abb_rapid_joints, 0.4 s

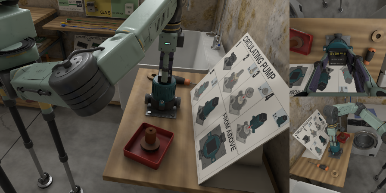R joints 22 108 -69 102 -67 105 -110, 609 242 148, 0 0 -100, -27 96 0, 50. Torso joints 603. Base. Camera 790 -364 511, -31 74 -60, 92 40 2
MoveAbsJ [22.3,108.1,-69.3,101.7,-67.3,105.5,-109.7], vmax, fine, tool0;
g_MoveTo 49.6;
Set_torso [602.6];
Set_base [0.0,0.0,0.0];

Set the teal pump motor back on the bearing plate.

MoveAbsJ [22.5,107.7,-69.2,101.9,-67.4,105.2,-109.8], vmax, fine, tool0;
g_MoveTo 63.8;
Set_base [0.0,-0.1,0.0];
